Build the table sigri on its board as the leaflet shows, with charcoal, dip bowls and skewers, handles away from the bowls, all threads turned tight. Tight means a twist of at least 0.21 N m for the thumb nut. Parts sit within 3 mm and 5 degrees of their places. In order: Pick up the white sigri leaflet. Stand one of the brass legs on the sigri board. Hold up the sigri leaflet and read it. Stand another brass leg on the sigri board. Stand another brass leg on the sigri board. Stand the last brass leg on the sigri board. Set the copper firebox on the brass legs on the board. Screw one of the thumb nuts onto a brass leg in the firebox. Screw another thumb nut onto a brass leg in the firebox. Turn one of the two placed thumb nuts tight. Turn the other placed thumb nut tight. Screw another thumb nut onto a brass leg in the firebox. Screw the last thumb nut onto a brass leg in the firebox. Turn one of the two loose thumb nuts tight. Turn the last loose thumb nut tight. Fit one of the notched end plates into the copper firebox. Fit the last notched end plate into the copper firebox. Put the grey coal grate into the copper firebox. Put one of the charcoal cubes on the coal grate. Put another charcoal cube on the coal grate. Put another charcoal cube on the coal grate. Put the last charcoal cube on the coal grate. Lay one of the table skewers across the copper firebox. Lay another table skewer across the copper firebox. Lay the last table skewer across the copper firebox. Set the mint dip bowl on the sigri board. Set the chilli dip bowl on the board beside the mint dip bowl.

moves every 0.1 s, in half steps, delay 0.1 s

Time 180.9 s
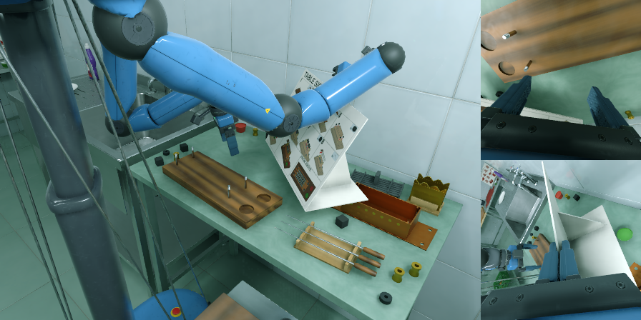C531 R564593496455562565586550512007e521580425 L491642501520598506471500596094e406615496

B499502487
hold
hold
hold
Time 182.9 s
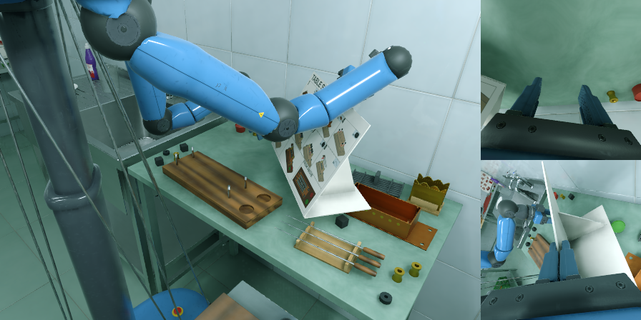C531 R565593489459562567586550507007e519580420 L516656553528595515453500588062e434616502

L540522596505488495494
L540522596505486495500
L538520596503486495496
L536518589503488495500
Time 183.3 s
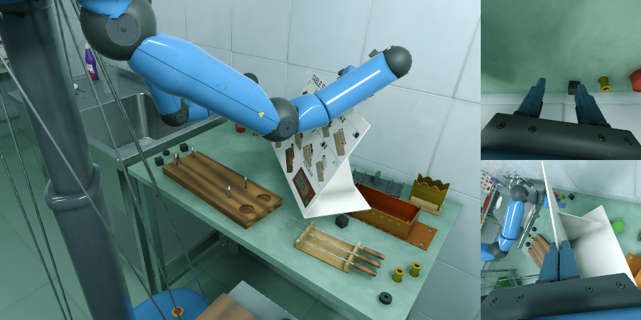C531 R565593489459562567586550507007e519580420 L525661575530593520444500583050e446613513

L529516575505490495500
L516508543
L505500514
hold
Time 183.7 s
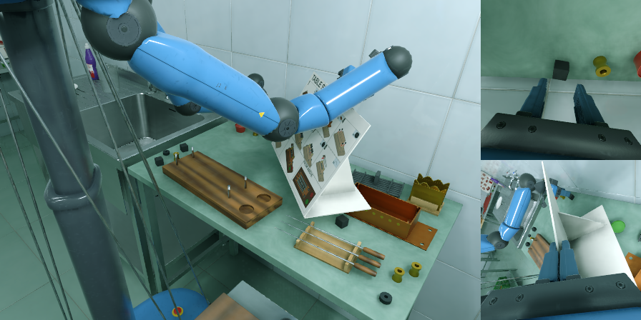C531 R565593490459562567586550507007e519580420 L531665591531592524439500579046e454609523

hold
L500498498500500500500
L500502498
L503522497
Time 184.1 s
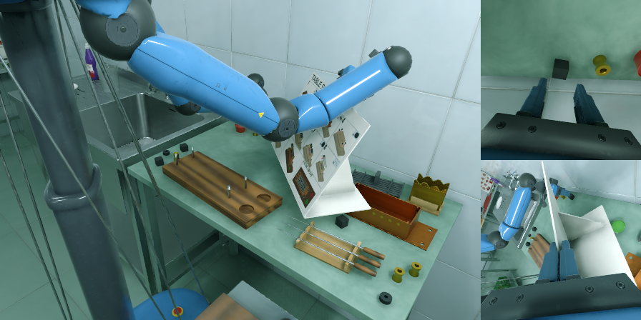C531 R565593489459562567586550507007e519580420 L531665591531592524439500579046e454608523

L505540495
L503546495
L500542498500500500477
L498526500
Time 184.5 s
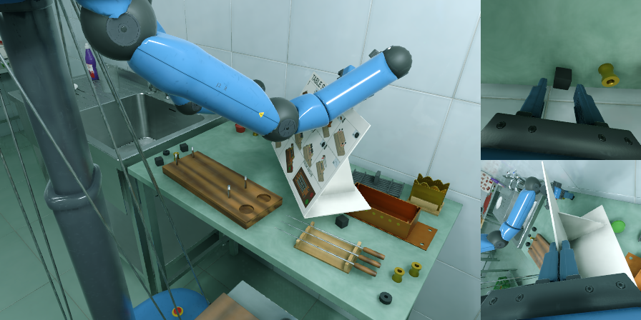C531 R565593489459562567586550507007e519580420 L532672590531592524439500579046e455608523

L498508500
hold
hold
hold
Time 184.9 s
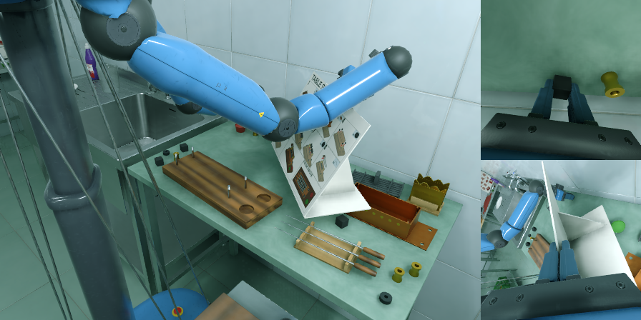C531 R565593489459562567586550507007e519580420 L532676590531592524439500579027e456608523

L500500500500500500495
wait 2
L487478495500492500500
L472458489500482500500
L444462478500466500500
L415476467500450500500
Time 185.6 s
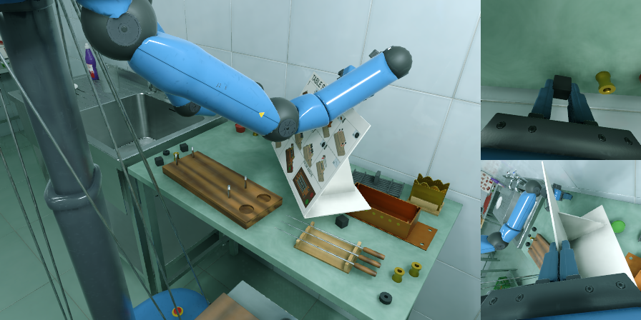C531 R566593490458562567586550507007e519580420 L530671589529592526434500575027e453610521

L400484461500440500500
L396490464500438500500
L394496472500436500500
L389500481500434500500
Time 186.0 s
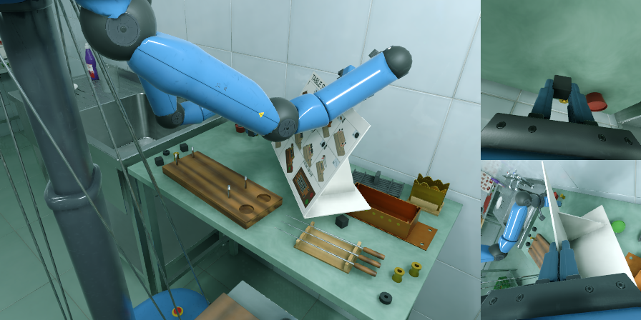C531 R565593489459562567586550507007e519580420 L509667581516592535409500541027e439615508

L387504491500434500500
L387508499500434502500
L386512503500434502500
L387512507500436500500
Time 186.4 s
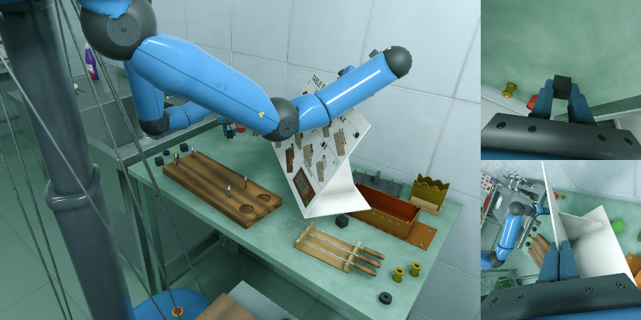C531 R565593489459562567586550507007e519580420 L485668579498592539400501492027e429617500

L387512509500436500500
L389512508500436502500
L404512507501444502500
L420510505501454502500
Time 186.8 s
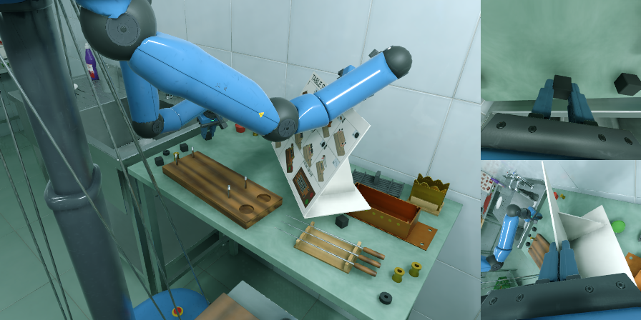C531 R565593489459562567586550507007e519580420 L460671580480592532416501446027e426617496

L454504503500474502500
L485500501500492500500
hold
hold
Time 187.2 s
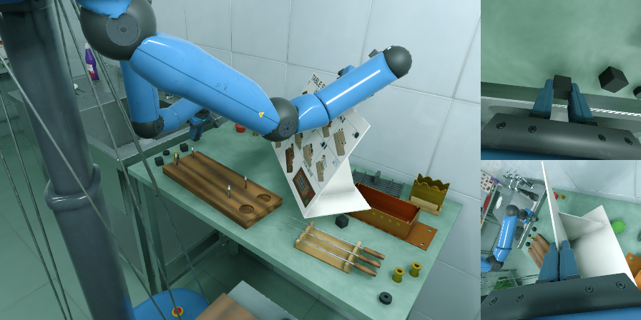C531 R565593489459562567586550507007e519580420 L449672581473592528429500430027e425617496

L498512500
L496524501500500502519
L496518501
hold
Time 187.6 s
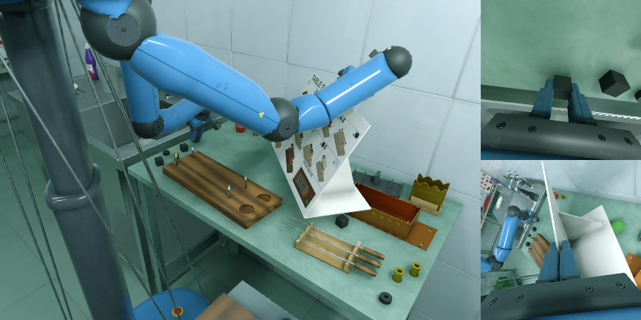C531 R565593489459562567586550507007e519580420 L449675581472592527429500430027e426617496

hold
hold
hold
L500500500
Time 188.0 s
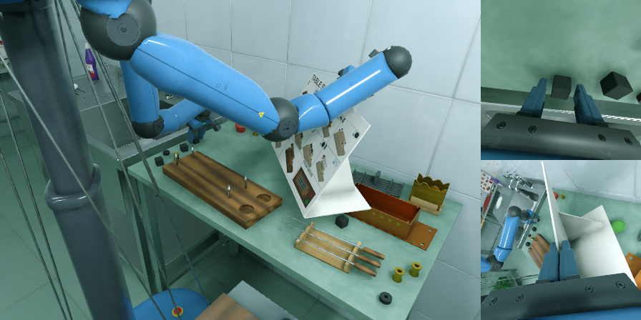C531 R565593489459562567586550507007e519580420 L449676581472592528429500430046e426617496

hold
hold
L500468500
L506438501500504500500
L536446511502520500500
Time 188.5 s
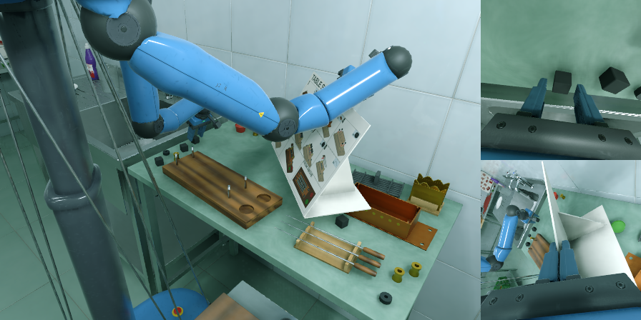C531 R565593490459562567586550507007e519580420 L449671581472592528429500430046e426617496

L571468521504538501500
L594484529503552503500
L604494531503558503497
L607498532506558501500
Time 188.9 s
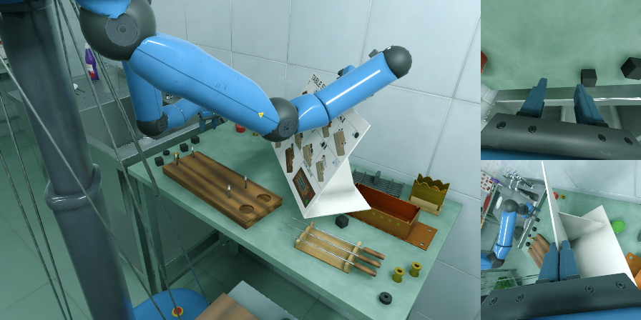C531 R565593489459562567586550507007e519580420 L466664586481591537410500456046e428617500

L608498530506560499500
L608498530506560499500
L608498528504560499500
L610496529505560497500
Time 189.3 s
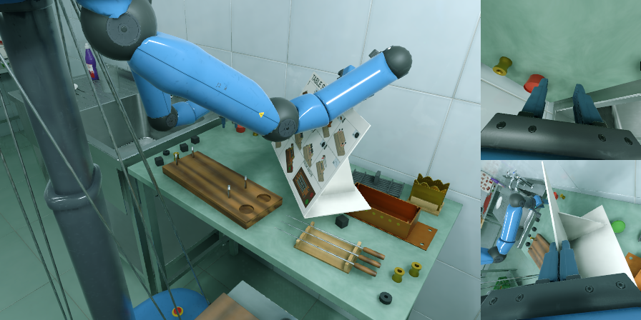C531 R565593489459562567586550507007e519580420 L490664593499589546400499500043e435616507

L606496528505558497500
L597498524505552497500
L580498519505544497500
L543498510502526499500
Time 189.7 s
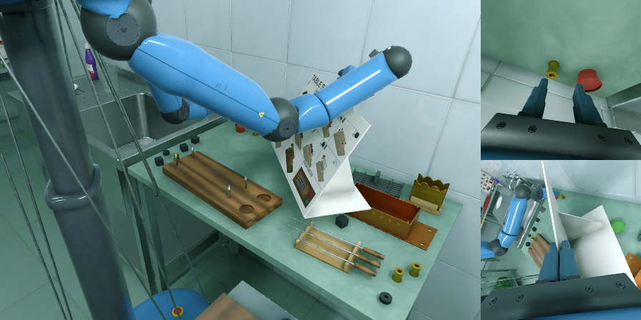C531 R565593489459562567586550507007e519580420 L513664599520587545409499541043e444613515

L512498503500508498500
hold
hold
hold
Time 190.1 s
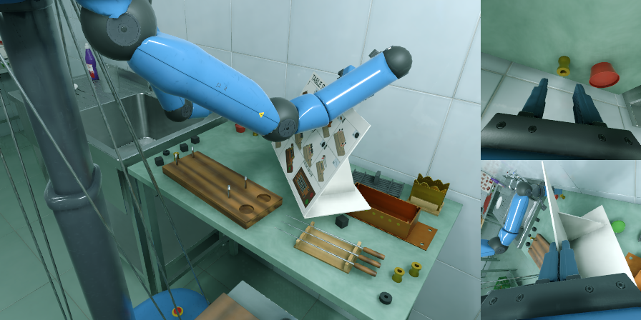C531 R565593489459562567586550507007e519580420 L517664600523587544412500547043e447612517

hold
L500526500
L500552500
L498558500
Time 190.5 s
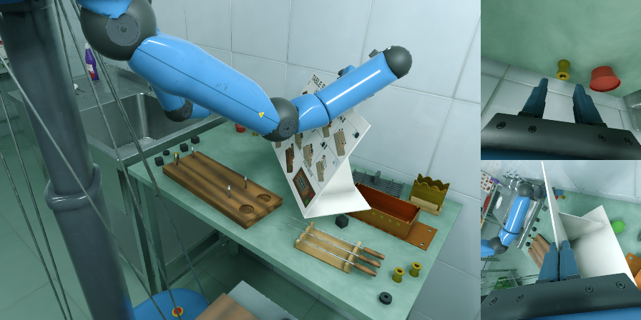C531 R565593489459562567586550507007e519580420 L516668600523587544412500547043e447612517

L498548500500500500475
L498528500
L498510500
hold
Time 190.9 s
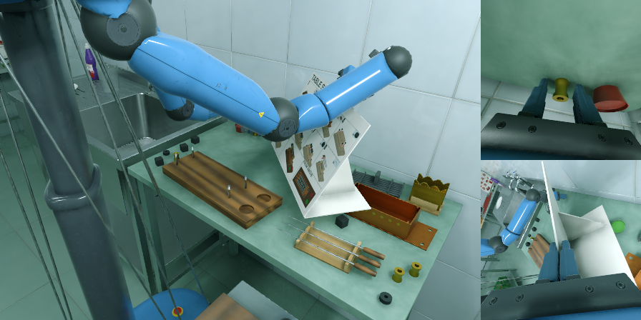C531 R565593489459562567586550507007e519580420 L516677600523587544412500547042e447612518

hold
L500498500
hold
L500498500500500500494
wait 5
L498496500
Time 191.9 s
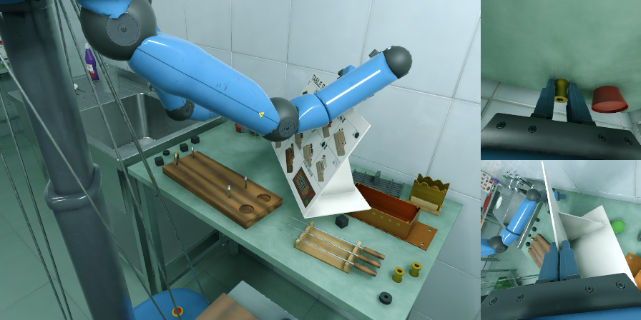C531 R565593489459562567586550507007e519580420 L516677600523587544412500547023e447612518

hold
hold
hold
L490476489500496500500
L479454478500490500500
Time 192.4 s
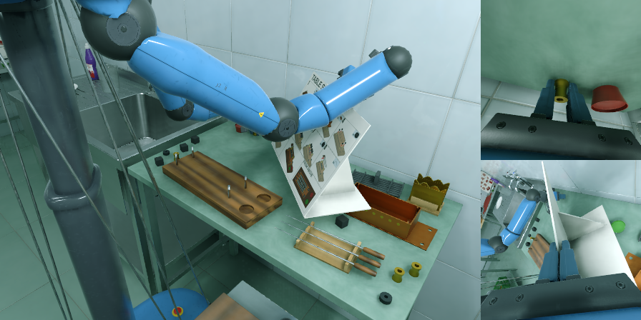C531 R565593489459562567586550507007e519580420 L516677600523587544412500547023e447612518

L457454459500482500500
L439464438500472500500
L429474429500468500500
L427478429500468500500
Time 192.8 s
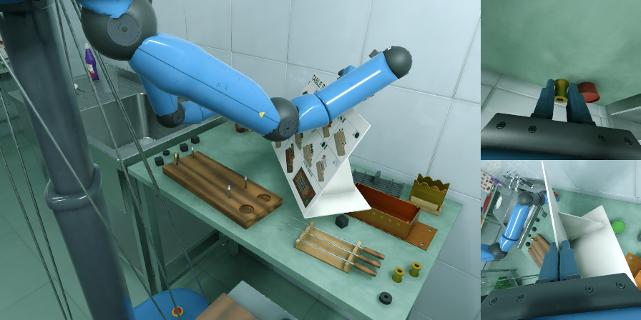C531 R565593490458562567586550507007e519580420 L508668591517587546406500534023e439615509

L427478429500466500500
L427478429500466500500
L427480429500468500500
L427480427500468500500
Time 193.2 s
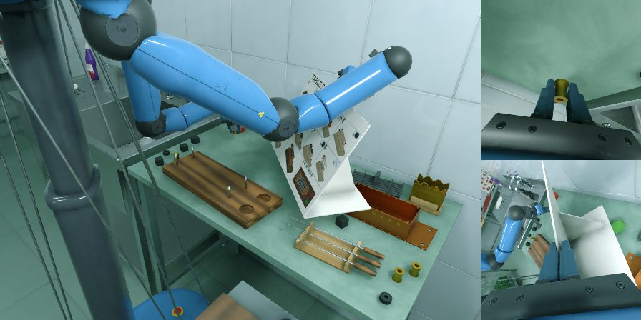C531 R565593489459562567586550507007e519580420 L492663575505587549401500510023e426617497

L427480427500466502500
L425480426500466502500
L425478426500466500500
L427478427500466500500
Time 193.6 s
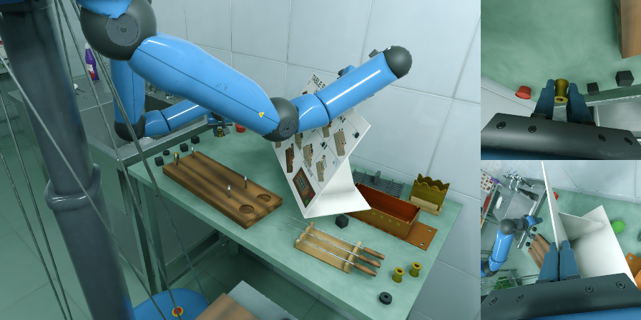C531 R565593489458562567586550507007e519580420 L476658559493587549401500485023e412615488

L427480427498466500500
L429480429498468501500
L436482435500470502500
L446486444500476500500
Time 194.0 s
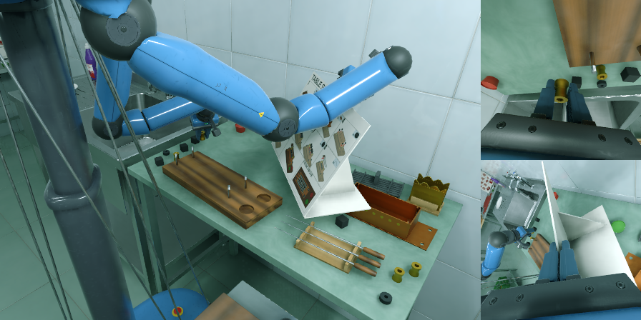C531 R565593489458562567586550507007e519580420 L460653543481587546408500461023e398612485

L467492467500486500500
hold
hold
hold
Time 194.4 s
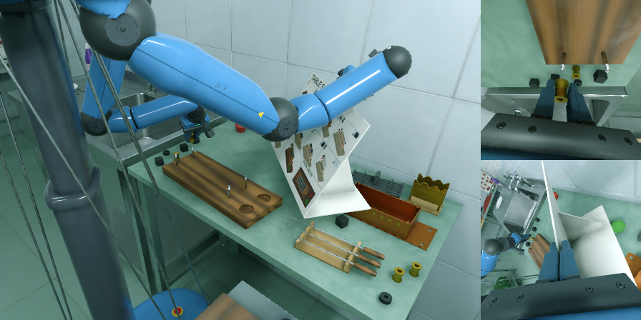C531 R565593489459562567586550507007e519580420 L452651536476587543413501450023e391609486

hold
hold
hold
hold
